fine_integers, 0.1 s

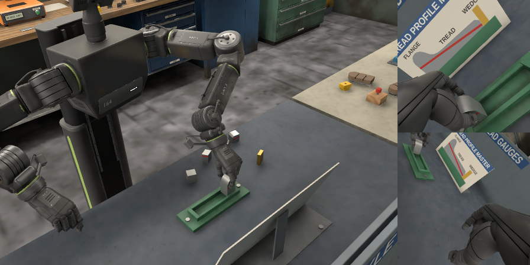R 383 -421 151, 0 1 -100, 95 30 0, 27, tips 13 12 105, 12 67 106, 5 37 62, -8 34 55, -18 33 50. L 556 -6 66, 0 1 -100, -98 21 0, 15, tips 13 -19 105, 14 -56 105, 5 -38 53, -9 -36 47, -18 -35 43. Base. Camera 1003 -657 806, -53 63 -57, 79 61 -5
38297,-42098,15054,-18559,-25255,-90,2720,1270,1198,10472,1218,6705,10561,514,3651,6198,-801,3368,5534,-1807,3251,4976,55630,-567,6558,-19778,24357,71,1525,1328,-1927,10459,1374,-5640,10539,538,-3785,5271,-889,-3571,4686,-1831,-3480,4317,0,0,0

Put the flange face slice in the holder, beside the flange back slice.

38282,-42101,15059,-18565,-25261,-78,2765,1285,1205,10474,1219,6720,10562,515,3647,6130,-803,3379,5537,-1786,3252,4956,55620,-317,6088,-19769,24359,57,0,1497,-3627,10045,1557,-3956,10013,540,-3787,5262,-907,-3591,4646,-1796,-3481,4333,-5,9,-1
